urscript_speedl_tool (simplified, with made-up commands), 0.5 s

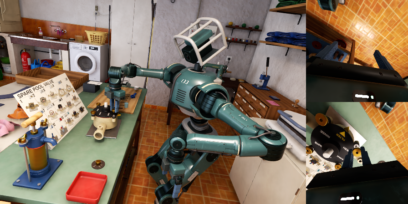R -161 457 932, 1 100 1, 83 -1 -56, 23. L 141 584 572, 0 100 0, 27 0 -96, 110. Base. Camera 1437, 5 38 92, 99 -12 0

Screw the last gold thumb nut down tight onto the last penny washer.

right: speedl(in_tool([0.000, 0.000, 0.009, 0.01, 0.00, -0.01]), a=5)
right: rq_move(224)
left: speedl(in_tool([0.000, 0.000, 0.000, 0.00, 0.00, 0.00]), a=5)
left: rq_move(0)
set_base([0.000, 0.000, 0.000])
